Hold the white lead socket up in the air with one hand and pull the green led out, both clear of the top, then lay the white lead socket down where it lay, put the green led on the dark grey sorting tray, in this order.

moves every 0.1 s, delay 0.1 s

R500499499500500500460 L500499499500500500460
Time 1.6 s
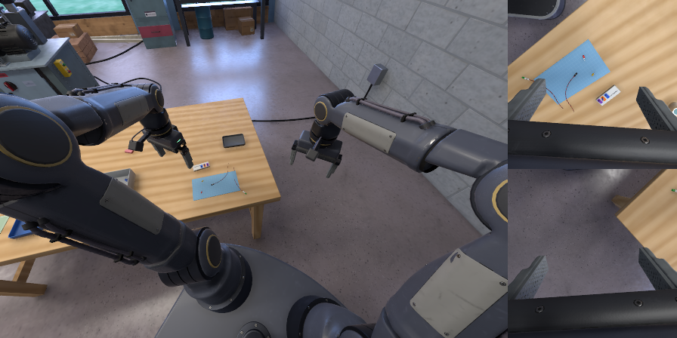C553 R546621341500600500410500543110e576542272 L434622352500600500410500543110e439532280

R497501499500498500460 L502500498500499499460
R492504500500496500460 L505502496500497497460
R485508502500491500500 L508504494500495493460
R477513504500487500500 L511506492500492489460
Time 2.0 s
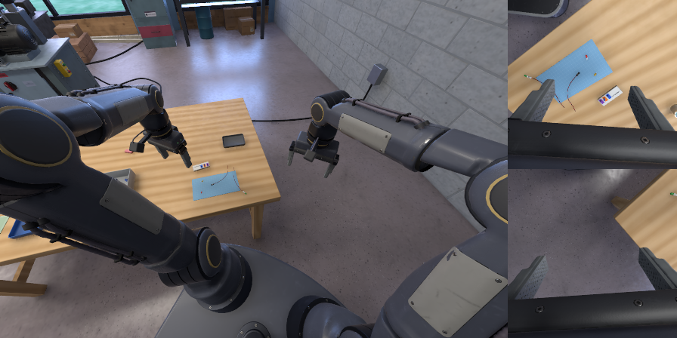C553 R542623342500600500407500537099e575543274 L436623350505600500408505540074e439532279

R472516506501484500460 L514508490500490487460
R468518506501482500460 L516509489500489486460
R468517505500482500460 L516509489500489486468
R467518506500482500465 L517509489500489485500
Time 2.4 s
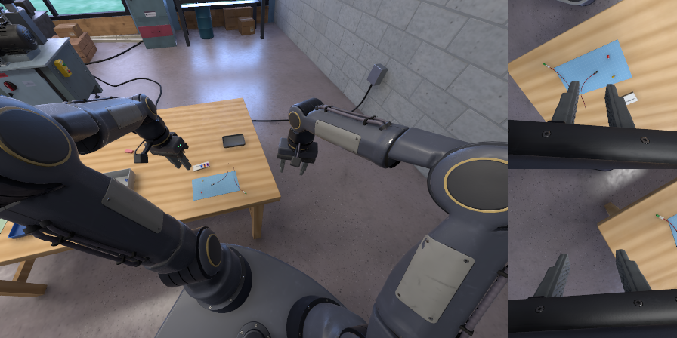C553 R529631345501600500401501512041e569548282 L443628347525597502406524525017e440532278

R467518507500482501500 L517509489500489485500
R468518506500482501500 L516509490500489486500
R468518506501482500500 L517509489500489485500
R467518506501482500500 L517509489500489485500
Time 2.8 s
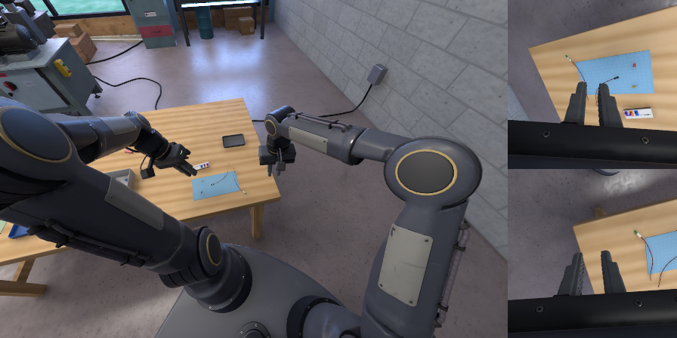C553 R515639348500600500401500484020e561554291 L450632342546589508411545509014e440532278

R469518506501482500500 L515509490500490486500
R471521505500482501500 L515511490500490486500
R474525505500482501500 L514513490500489485500
R478527504501482500500 L512514492500489485500
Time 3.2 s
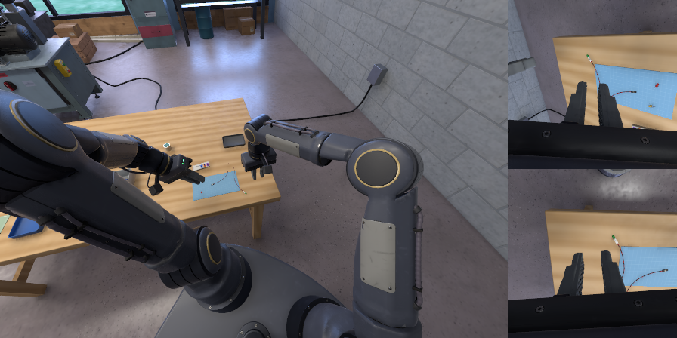C553 R502648351500600499409500458020e553563298 L456637339562577516423563495014e440532282

R480530503501482500500 L511515493500489486500
R480532503500482500500 L510517493500489486500
R482531503500483500500e487527514 L510517493500489486500
R483530503500483500500 L510516493500490486500
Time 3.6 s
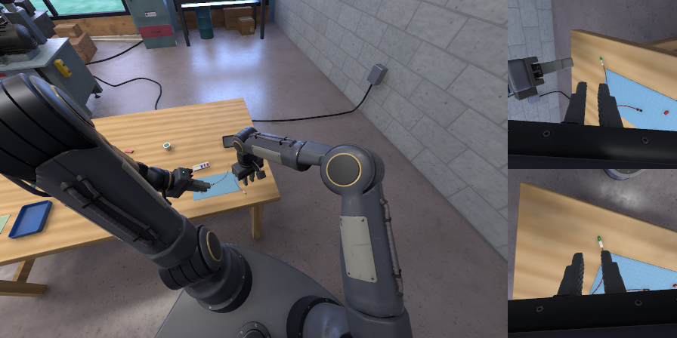C553 R493662353501600499424500435020e546574304 L461645336573562527440578484014e437536295

R487523502501486501500 L508512494500492489500
R490516500501491501500 L505509495500494493500
R495508500501495500500 L503504497501496496500
L501501498
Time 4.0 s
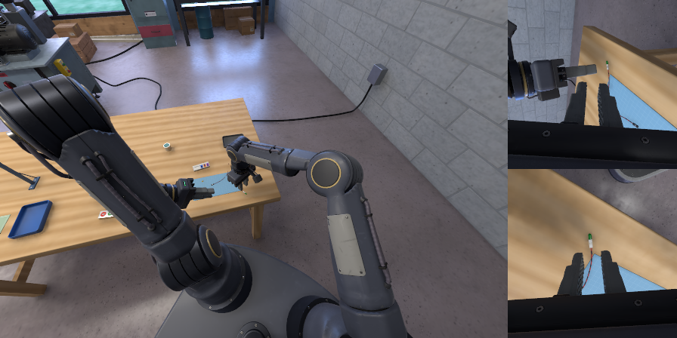C553 R489670354500600500434500424020e543580307 L463649335577553535452585479014e432541305

R500499499 L501500499500500500500
hold
hold
hold
L500499498
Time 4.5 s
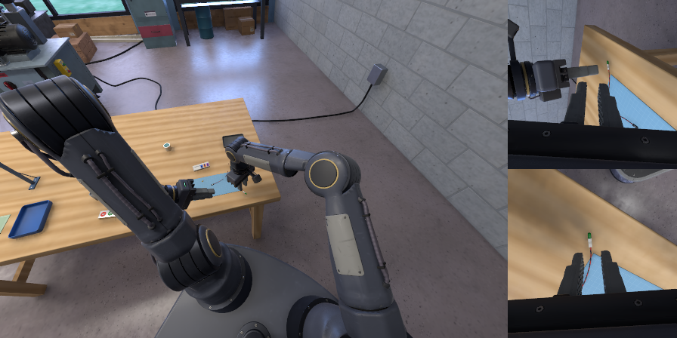C553 R489670354500600500435500424020e543580307 L463649335577553535452585479014e432542305

R501498498 L501498497
hold
hold
hold
R501506500
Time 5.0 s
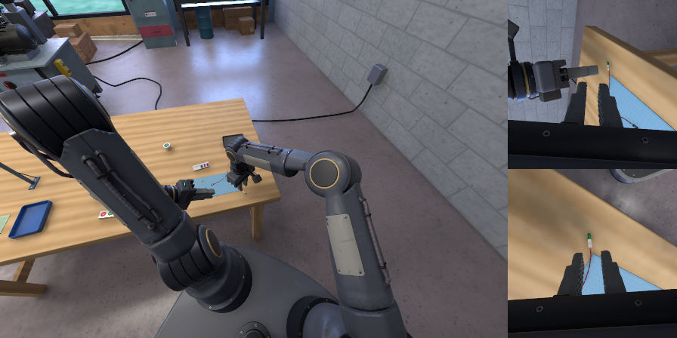C553 R489670354500600500435500424020e543580307 L463649334577553535452585479014e432541305

R501514501
R500521502500501500500
R500524502
R500521500
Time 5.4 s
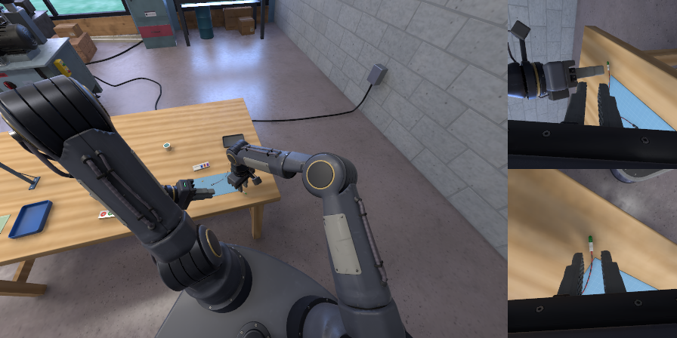C553 R489677355500600500434500425020e541585308 L463649334577553535452585479014e432541305

R500514499500500501500
R500507499
R501503499
hold
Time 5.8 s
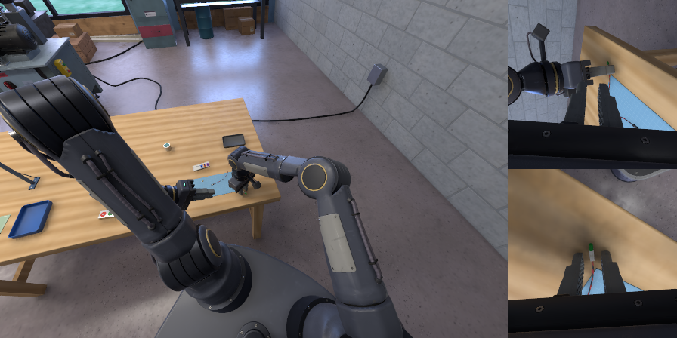C553 R489682355500600500434500425020e541587309 L463649334577553535452585479014e432541305

hold
hold
R500500499500500500480
hold
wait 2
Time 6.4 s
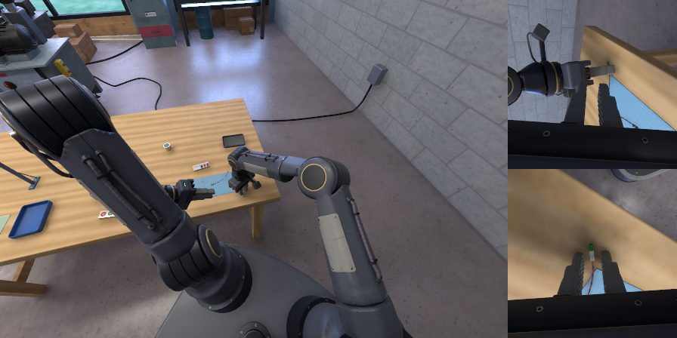C553 R489682356500600500434500425006e541587309 L463649334577553535452585479014e432541305

hold
R500500498
hold
R500497498
R500495498499501501500
R499491498497503504500
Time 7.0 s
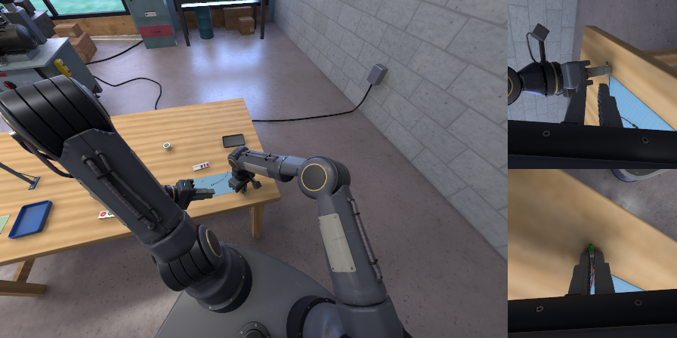C553 R489682355499600499434499425005e541587309 L463649334577553535452585479014e432541305

R499488499495505507500 L502500499
R499488499494507509500 L504502501
R498489499492509511500 L508505503
R497489499491510513500 L514509506
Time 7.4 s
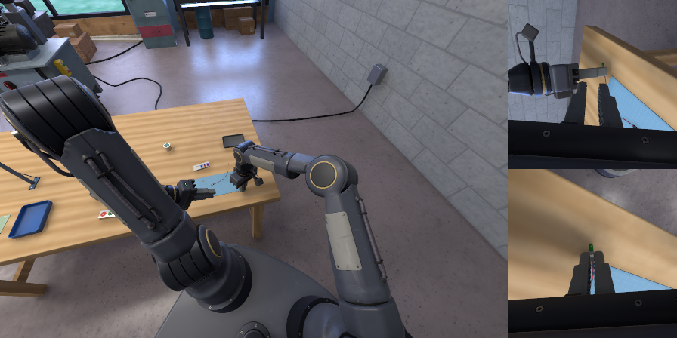C553 R488677355486599491427484433005e547588310 L465650335577553535452585479014e432542307

R497489499490510514500 L519512509500501500500
R497490499490510513500 L521515511
R497490499491510513500 L523516512
R497490498491509513500 L523516512
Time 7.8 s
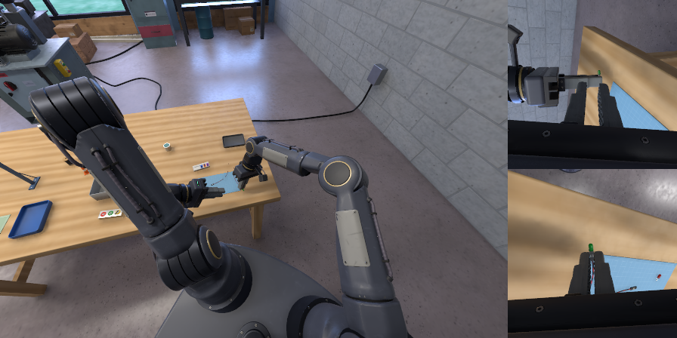C553 R486673355465592481424460449005e556592312 L474657340578553534452585479014e431547316

R498489498491510513500 L523516512500500500500
R498490498491509512500 L522516511
R498491498492508510500 L521515510
R498494498495506507500 L515511508500500500500
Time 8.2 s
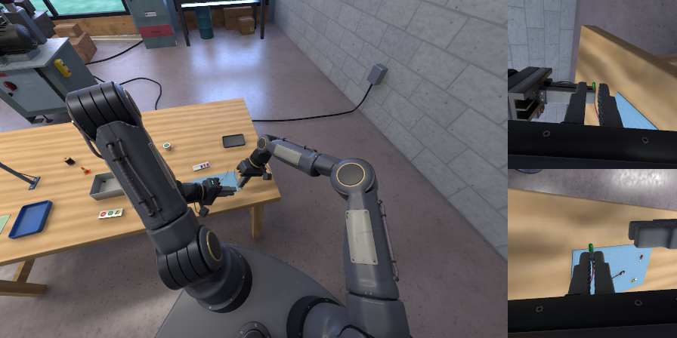C553 R485669355447581475427441466005e564596312 L483664346578553534452585479014e432555326

R499496498497503505500 L509506505
L505502501
hold
L501499499
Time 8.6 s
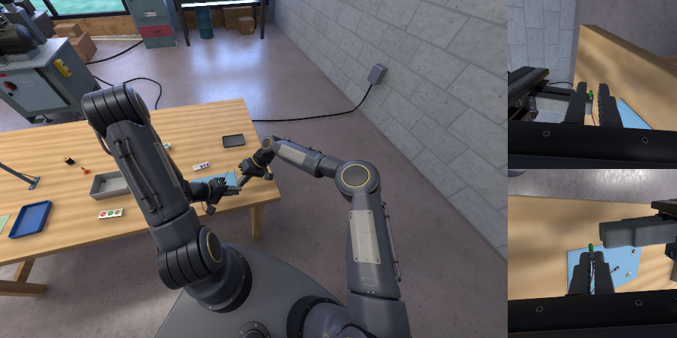C553 R485668355443578475429437469005e566597312 L486666347578553534452585479014e433557328

hold
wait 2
L501500500499499499500
L503501502497498498500
L505502504496497498500
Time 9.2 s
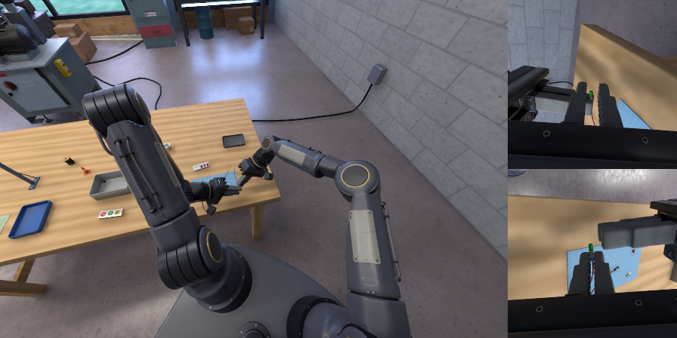C553 R485668355443578475428437469005e566597312 L486666348578552534453585476014e433558329

L506503504496496499500
L505502503
L504501501
hold
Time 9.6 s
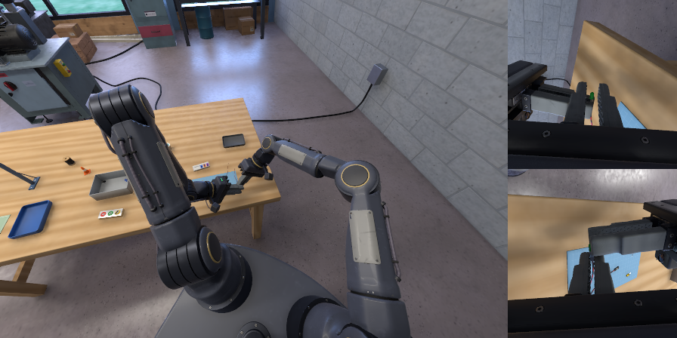C553 R485668355443578475428437469005e566597312 L488667350578553534455585471014e434559331

L501500499500500499500
hold
L500499499500500500487
hold
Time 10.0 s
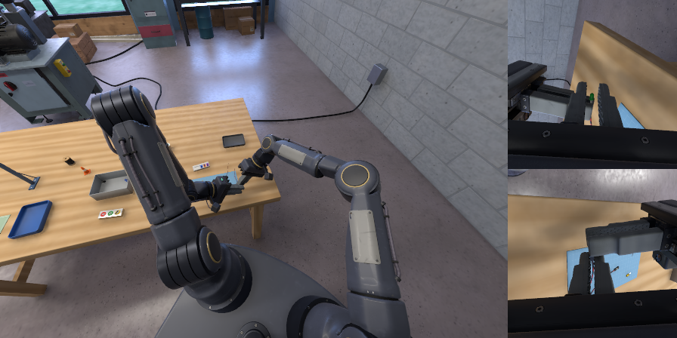C553 R485668355443578475428437469005e566597312 L489668350578552534456585471014e434559331

hold
hold
hold
hold
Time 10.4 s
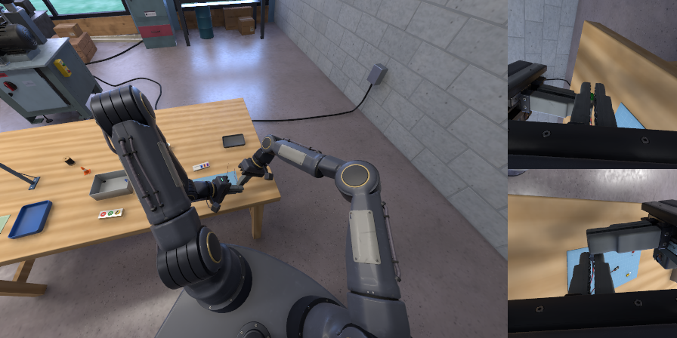C553 R485668355443578475428437469005e566597312 L489668350578552534456585471004e434559331

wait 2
L501499498
L501499496
L503499493
L505498490
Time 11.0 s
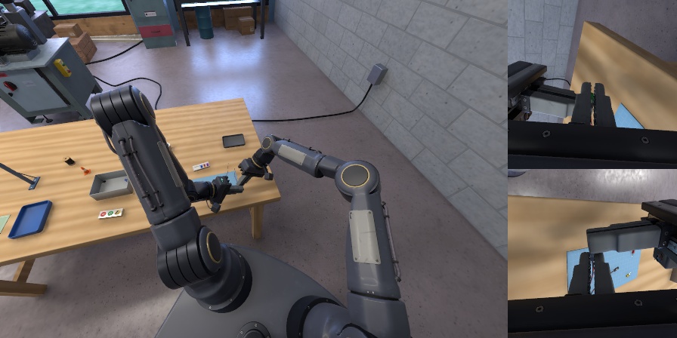C553 R485668354443578474429437469005e566597312 L489668349578553535456585471003e434559331

L506498488
L505498489
L503499493
hold
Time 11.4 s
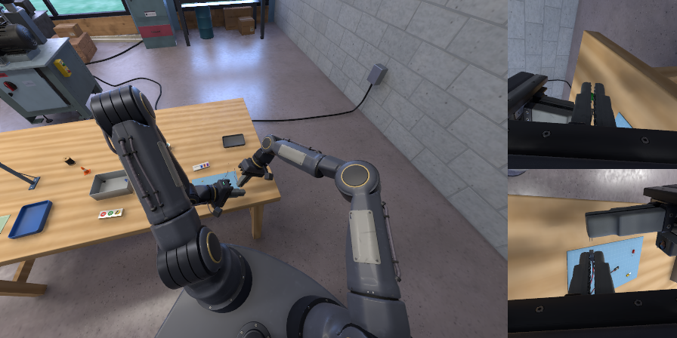C553 R485668355443578475428437469005e566597312 L491667345578552534456585471003e434559331

L501500498
hold
hold
L494497496499500502500
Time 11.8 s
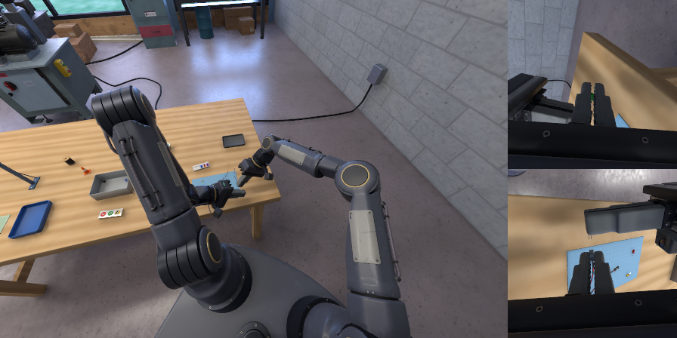C553 R485668355443578475428437469005e566597312 L491667345578552534456585471003e434559331

L485494492498500505500
R501500499502499498500 L474491487497500509500
R501502499503498496500 L466490484495501512500
R502504499505495493500e491498500 L465490483494501514500
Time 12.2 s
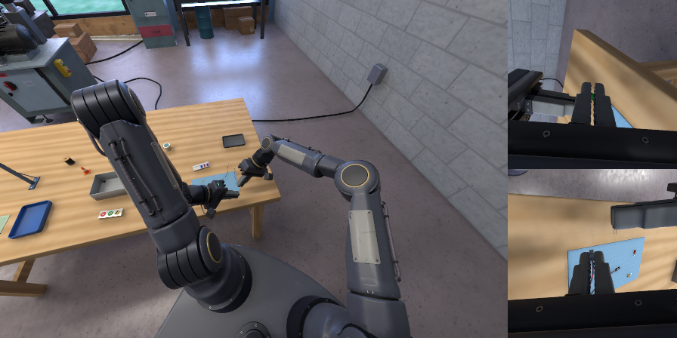C553 R485669355445580475427440467005e565596312 L480664340571563531446578467003e434549320

R503506499507493491500 L468491484494501516500
R503507499508491489500 L474494486493501517500
R503507499509490487500 L478496489492501517500
R504508499510491487500 L481498491493500516500
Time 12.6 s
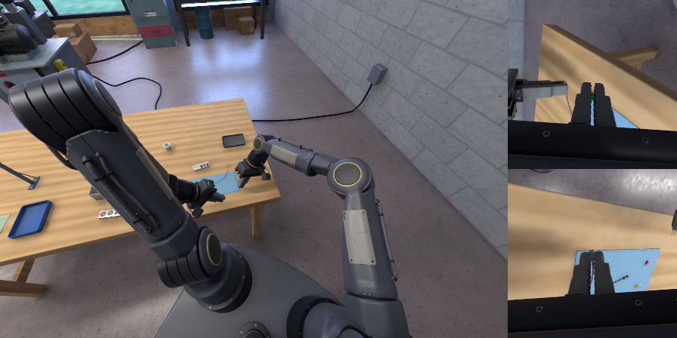C553 R486672355462590479424456451005e558593312 L469661335554581523429559461003e438538302

R504508500510491487500 L483498492494500515500
R504508499510491487500 L487498493495501512500
R503507499509490488500 L492498496497500508500
R503507500509491488500 L496499498
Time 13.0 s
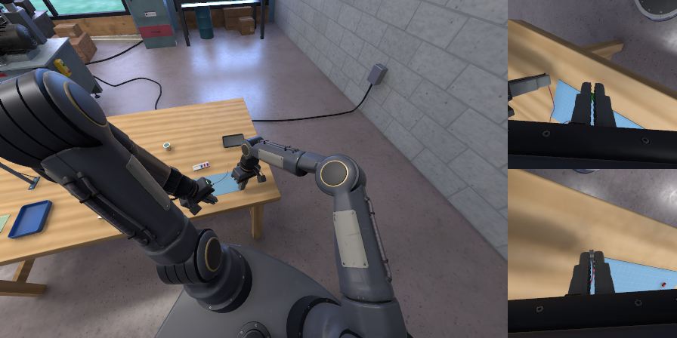C553 R487675355481598488426478436005e550588311 L463661332540590517420543458003e440535294

R503508499509491488500 L499499498500500501500
R503508499508492490500
R503508499506494492500
R502508499504496495500
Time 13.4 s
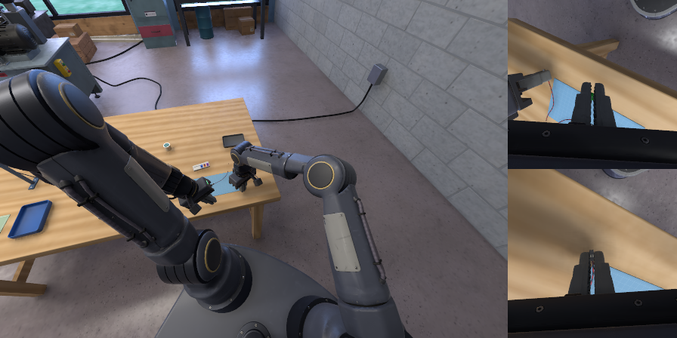C553 R489679355497600498432497427005e542586309 L462661332539591517420542458003e440534293

R501508498502498497500
R500506498
R500503499500500500518
hold
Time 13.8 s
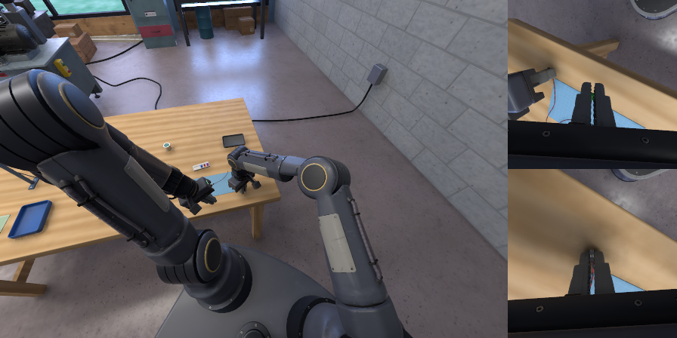C553 R489682355500600500434500425005e541587309 L462661332539591517420542458003e440534293

hold
hold
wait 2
R501496499 L501499502
R502490499 L501500506500500501500
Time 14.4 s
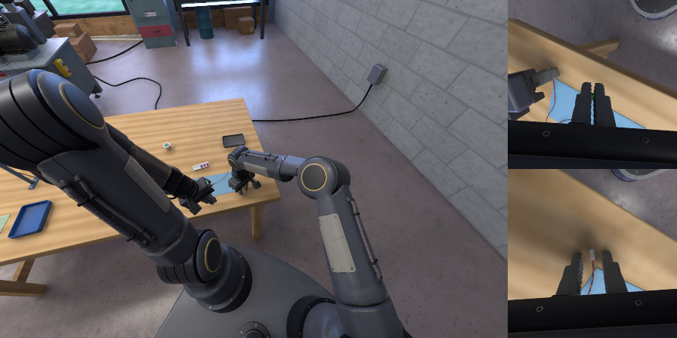C553 R489682355500600500434500425023e541587309 L462661332539591517420542458003e440534294

R506480501 L503501516499500502500
R512471504 L504501528499500504500
R522466509 L506503541498500505500
R531465512 L506503549498500506500
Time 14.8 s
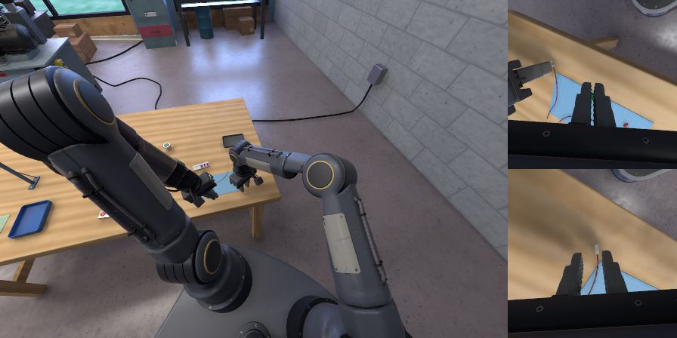C553 R492673357500600500434500425023e546580307 L464661342535592515418538457003e443536302

R539469516 L507503552498501506500
R542474517 L507503551498500506500
R544476518 L507504552498500506500
R543477517e525497499 L506504552498500506500
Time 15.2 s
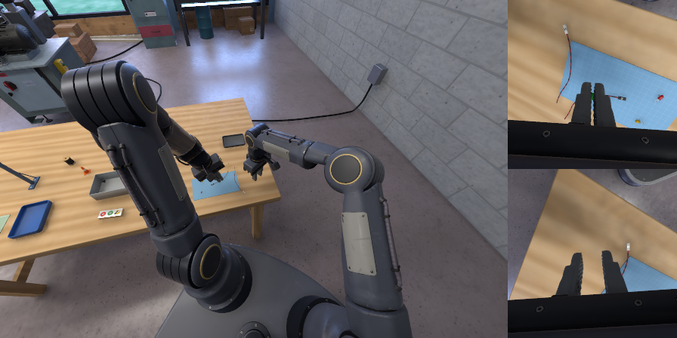C553 R509660364500600500434500425023e556575306 L466663365527596511415529456003e454542318

R534481513 L506503551498500506500
R524487509 L506503551498500506500
R513493505 L507504551498501506500e531528531
R506496501 L506504550498501506500
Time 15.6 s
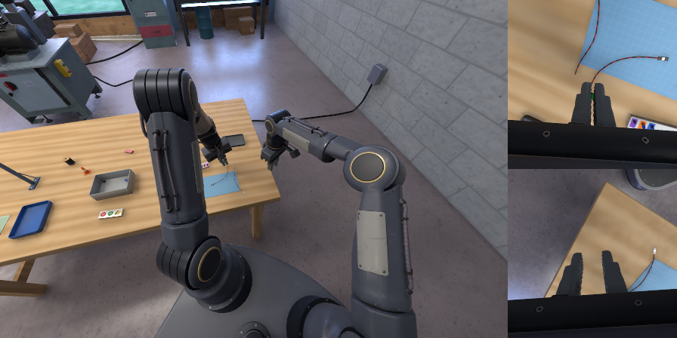C553 R522654370500600500433500425023e562575305 L469666387518598507412519456003e466552332

R502498499 L507504551498500506500
L506505549499500506500
L507507549499500506500
L505509546499500506500
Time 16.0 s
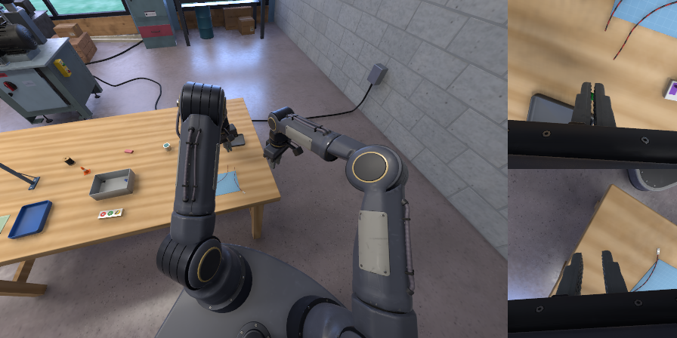C553 R523653370500600500434500425023e562575305 L472668410509600503411509456003e475568344

L505510542499500505500
L504510537499500504500
L504507528499500503500
L503505518500501502500
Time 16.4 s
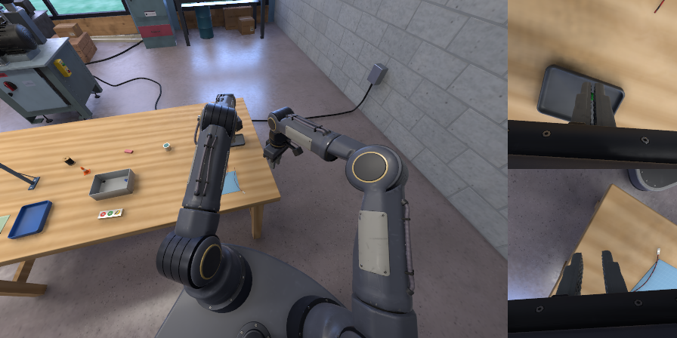C553 R523653370500600500434500425023e562575305 L474673427501600499410501455003e476590354

L502501508
L500499501501500501500
L500498499
hold
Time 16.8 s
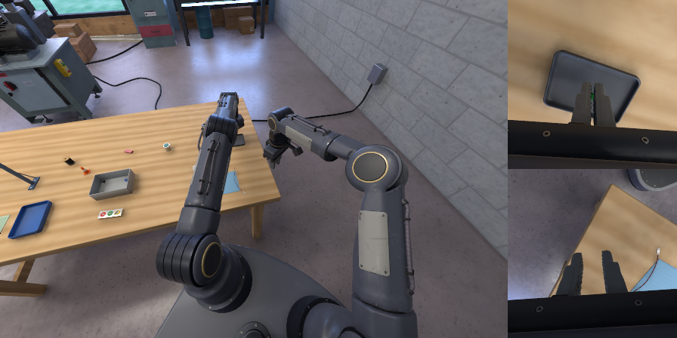C553 R523653370500600500434500425023e562575305 L474674431500600500410500456003e476594355

L500499499
L499502499
L498506498
L498510498
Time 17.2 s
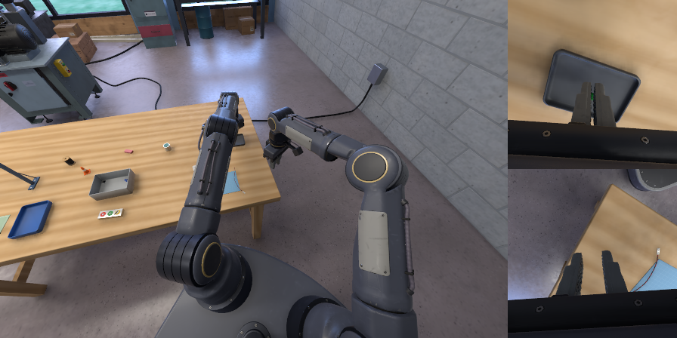C553 R523653370500600500434500425023e562575305 L474675431499600500410499456003e476595355

L497512498500500499500
L498511498
L499507499
L500504499
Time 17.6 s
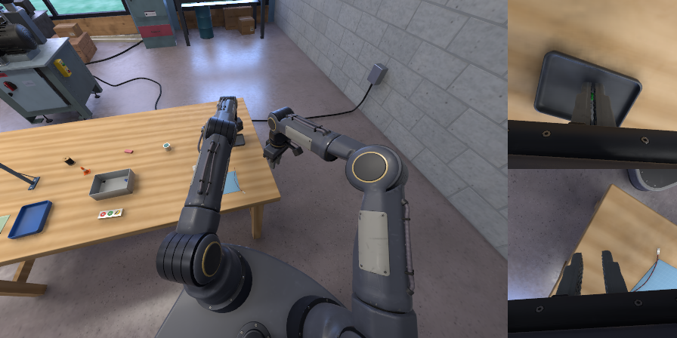C553 R523653370500600500434500425023e562575305 L473680431500600500410500456003e475598356

hold
L501500498
L501499498
hold
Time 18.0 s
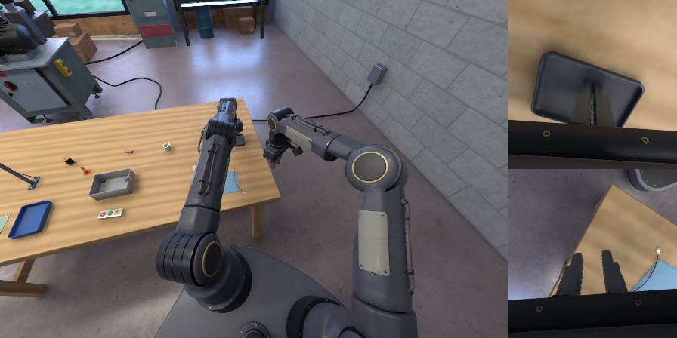C553 R523653370500600500434500425023e562575305 L473681431500600500410500456003e475598356

hold
hold
hold
L500498498
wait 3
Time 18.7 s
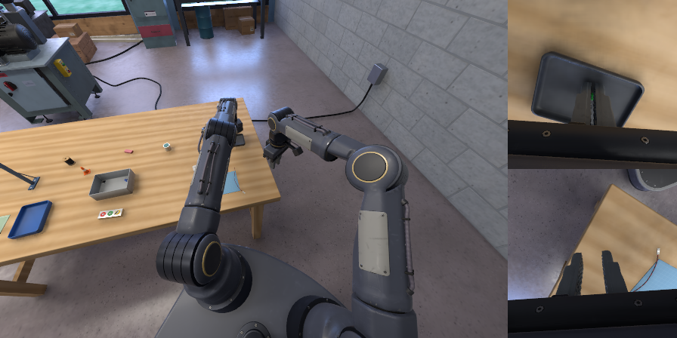C553 R523653370500600500434500425023e562575305 L472681431500600500410500456003e475598356

L500499498500500500511
hold
hold
hold
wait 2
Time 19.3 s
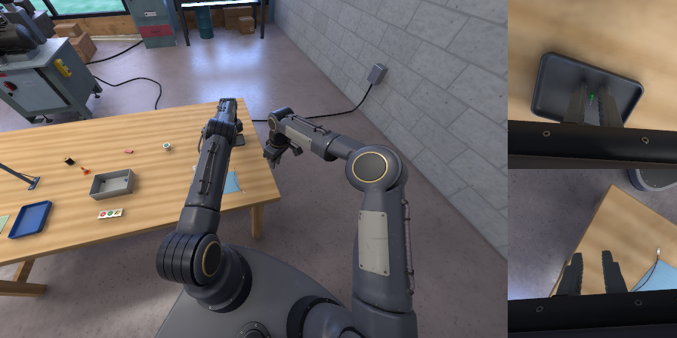C553 R523653370500600500434500425023e562575305 L472681431500600500410500456014e475598356

L501497498
L501494498
L500488496
L499481492
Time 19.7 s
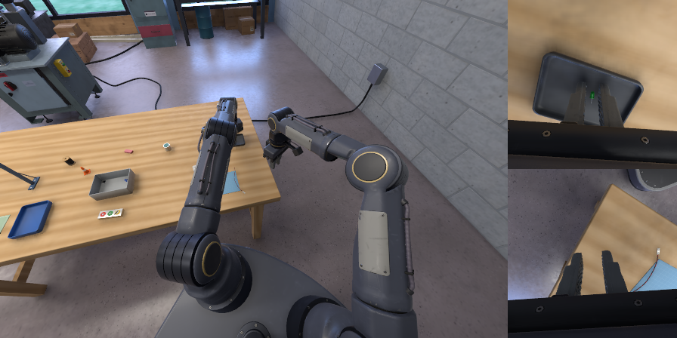C553 R523653370500600500434500425023e562575305 L473679430500600500410500456014e475596355

L500473488501500500526
L500466484
L499463481
L499465481
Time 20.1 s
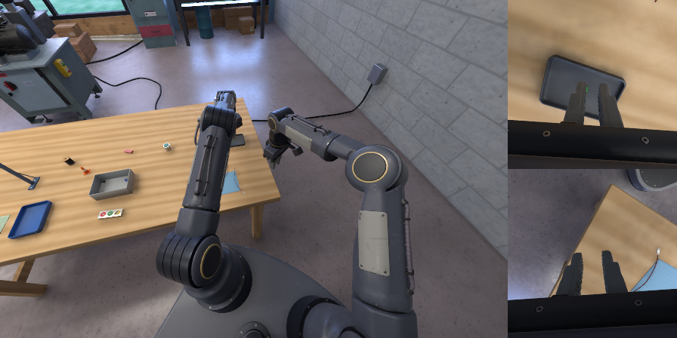C553 R523653370500600500434500425023e562575305 L472666424501600501410501456015e476579350

L499470484
L500478488
L500486492
hold
